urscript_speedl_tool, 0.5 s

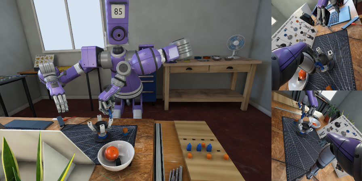R -408 308 711, -1 100 0, 63 1 -77, 96, tips 15 -12 123, 21 106 124, 4 106 125, -13 107 122. L -148 318 651, 5 100 4, 87 -6 49, 8, tips 15 -34 124, 24 -57 126, 6 -57 125, -11 -44 55. Base. Camera 479, -1 32 95, 100 4 0

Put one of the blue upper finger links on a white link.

speedl(in_tool([0.000, 0.000, 0.000, 0.00, 0.00, 0.00]), a=5) # right
rq_move(0) # right
set_thumb([0.000, 0.000, 0.000]) # right
set_index([0.000, 0.000, 0.000]) # right
set_middle([0.000, 0.000, 0.000]) # right
set_ring([0.000, 0.000, 0.000]) # right
speedl(in_tool([0.002, -0.001, 0.017, -0.01, -0.02, -0.01]), a=5) # left
rq_move(255) # left
set_thumb([0.000, 0.000, 0.000]) # left
set_index([0.000, 0.000, 0.000]) # left
set_middle([0.000, 0.000, 0.000]) # left
set_ring([0.000, 0.000, 0.000]) # left
set_base([0.000, 0.000, 0.000])
